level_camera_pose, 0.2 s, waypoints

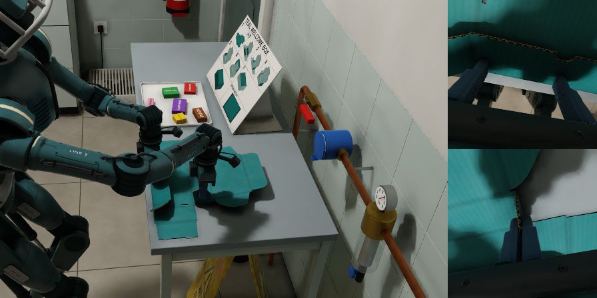R 20 1120 1250, -2 100 -1, 17 -1 -99, 3. L -136 1141 1363, 6 100 1, 17 0 -99, 85. Base. Camera 1948, 5 60 80, 100 -7 0
R505780563498600499517499401003 L466785591506600501517500401085 B500500500

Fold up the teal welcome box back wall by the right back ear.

R501780562505600500518499402005 L466789591505600501518500402086
